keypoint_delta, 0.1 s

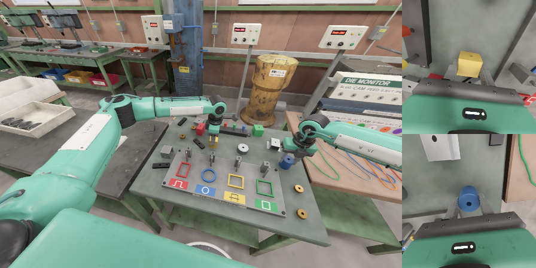R 398 515 364, -1 100 0, 97 1 -25, 46. L 67 514 500, 0 100 -1, -20 -1 -98, 50. Base. Camera 556, 0 69 73, 100 0 0

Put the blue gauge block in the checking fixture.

R500500500510500497491500502 L501494499501501509496501490 B500500500
